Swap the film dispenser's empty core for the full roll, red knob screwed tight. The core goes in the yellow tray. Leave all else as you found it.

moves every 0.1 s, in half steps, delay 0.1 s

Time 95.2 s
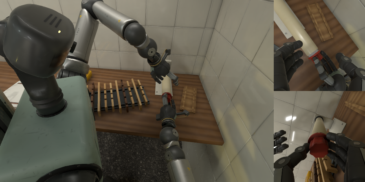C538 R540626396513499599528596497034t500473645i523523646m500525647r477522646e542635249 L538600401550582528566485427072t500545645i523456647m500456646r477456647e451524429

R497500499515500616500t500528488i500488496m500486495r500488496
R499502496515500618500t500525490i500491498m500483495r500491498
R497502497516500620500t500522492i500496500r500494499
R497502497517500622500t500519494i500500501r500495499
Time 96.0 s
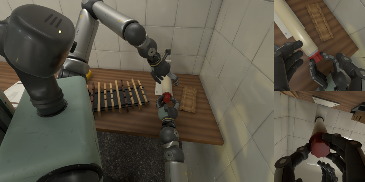C538 R541626396514500599401508514033t500476645i523516644m500527647r477516645e528651251 L538601401550582528566485427072t500545645i523456647m500456646r477456647e451524429

R496496499517500617500t500508498i500504501r500501500
R496496499518500619500t500507498m500492499
R497494499515500618500m500490498
R497494499516500620500
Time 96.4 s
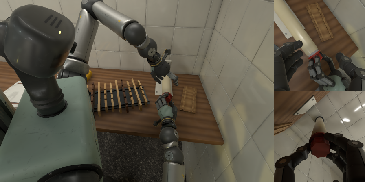C538 R540627396513500599431428509033t500476645i523519645m500526647r477517645e520657255 L538600401550582528566485427072t500545645i523456647m500456646r477456647e451524429

R497494499516502620500
R499494498516502620500t500510497
R499494498517502622500i500499500r500499500
R500496500515502618500t500511497
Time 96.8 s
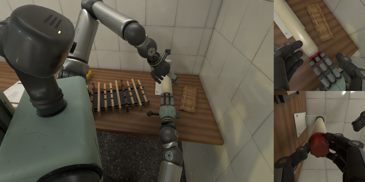C538 R540626396513500599514401498033t500475645i523519645m500525647r477517645e509664261 L538600401550582528566485427072t500545645i523456647m500456646r477456647e451524429

R502496499515500618500
R501496497516500620500
R502496499516500620500
R500498500515502618500
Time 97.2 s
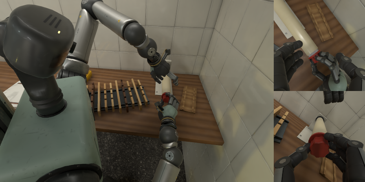C538 R540626396513499599585448489033t500475645i523519645m500525647r477517645e499667268 L538600401550582528566485427072t500545645i523456647m500456646r477456647e451524429

R499498498516502620500t500510497
R500498500513500612500
R500498500509500571500i500501500
Rt500509498
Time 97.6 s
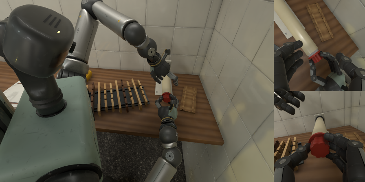C538 R540626396513500599597521487033t500475645i523519645m500526647r477517645e490669276 L538600401550582528566485427072t500545645i523456647m500456646r477456647e451524429

hold
hold
R499498498507500549500t500504499m500495499
R499498498511500588500t500500499m500500501
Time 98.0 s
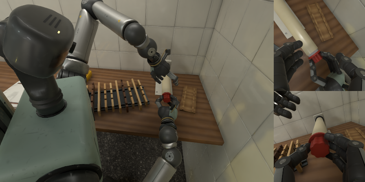C538 R541626396514499599593536488034t500475645i523519645m500526647r477517645e488669277 L538600401550582528566485427072t500545645i523456647m500456646r477456647e451524429

R499498498507500561500t500499500m500501500r500501500
R499500496500500506500i500501500
R499500496495500453500t500499500i500502500m500501499r500502500
R499498498491498416500t500499500r500502500
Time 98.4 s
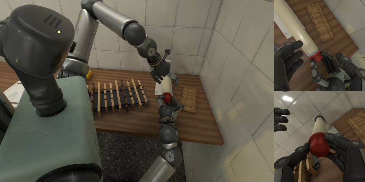C538 R541626396514499599588546488037t500473645i523520645m500528647r477518645e487669278 L538600401550582528566485427072t500545645i523456647m500456646r477456647e451524429

R497500499487498394500t500495500i500506500m500505500r500506500
R497500499485500382500t500491500i500510501m500508500r500512501
R499500496484500380500t500491499i500510501m500506500r500512501
R499496496484500380500t500496500m500502500
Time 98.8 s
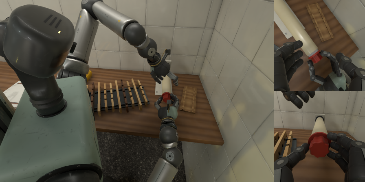C538 R540626396513500599593464488050t500466645i523529646m500534647r477528646e497668270 L538600401550582528566485427072t500545645i523456647m500456646r477456647e451524429

R499498496485500382500m500499500
R499500498486500381500t500501500
R499500498486500380500
R499498498484500380500
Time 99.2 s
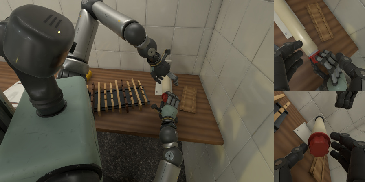C538 R541626396514499599530405495051t500465645i523532646m500533647r477532646e507664262 L538600401550582528566485427072t500545645i523456647m500456646r477456647e451524429

R499498496485498382500
R499498496485498382500
R499500498485500382500i500501500
R497498499484500380500
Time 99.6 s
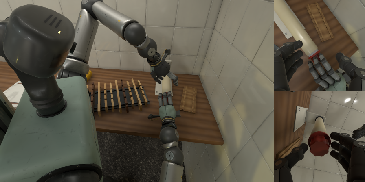C538 R541626396513499599445417507050t500465645i523532646m500533647r477532646e517659256 L538600401550582528566485427072t500545645i523456647m500456646r477456647e451524429

R497498499485500382500
R499498498485500382500
R499498498484500380500
R499498496484498380500
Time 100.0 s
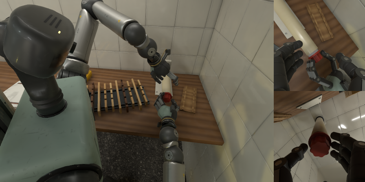C538 R541626396514500599401490513050t500465645i523532646m500533647r477532646e526652252 L538600401550582528566485427072t500545645i523456647m500456646r477456647e451524429

R499498496484498380500
R499498498485500382500
R497498499486500380500
R497500499485500390500
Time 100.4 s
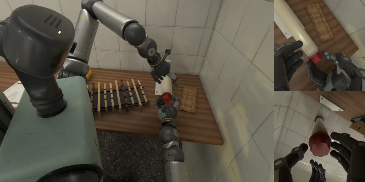C538 R541626396513499599431571510050t500465645i523532646m500533647r477532646e534645250 L538600401550582528566485427072t500545645i523456647m500456646r477456647e451524429

R499500498491500429500
R499498498e512486498
Re506492500
R497498499500500500500
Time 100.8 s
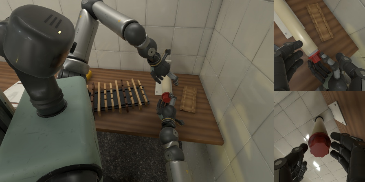C538 R541626396513499599456590507050t500465645i523532646m500533647r477532646e537642249 L538600401550582528566485427072t500545645i523456647m500456646r477456647e451524429

hold
R497498499499500492500t500502500i500499501m500498500r500499501
R499498498493500451500t500505500i500495501m500494500r500495501
R500498500487500407500t500508500i500492500m500491500r500492500
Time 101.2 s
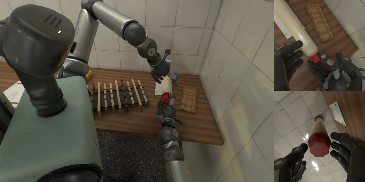C538 R540626396513499599470595505047t500467645i523531647m500531647r477531647e538640249 L538600401550582528566485427072t500545645i523456647m500456646r477456647e451524429

R500498500483498385500i500494500m500494500r500495500
R497498499485498388500t500505500i500494500m500494500r500494500
R499498498492500431500t500505500i500496500m500496500r500496500
R497500499498500484500t500506498i500497499m500496499r500497499
